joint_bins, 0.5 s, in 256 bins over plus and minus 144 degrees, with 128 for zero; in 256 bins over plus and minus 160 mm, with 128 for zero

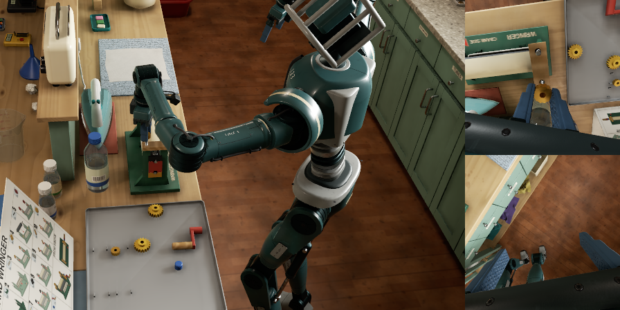R joints 135 74 -106 129 -76 94 -125, 357 -288 1193, 26 1 -96, 0 -100 -1, 110. L joints 94 64 -86 102 -87 98 59, 449 334 1089, 0 1 -100, -36 93 1, 24. Torso joints 472. Base. Camera -415 1521 2286, 33 -68 -65, -86 -50 9

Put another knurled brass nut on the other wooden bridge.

128 128 128 128 128 128 128 255 127 128 128 128 128 127 127 32 128 128 128 128
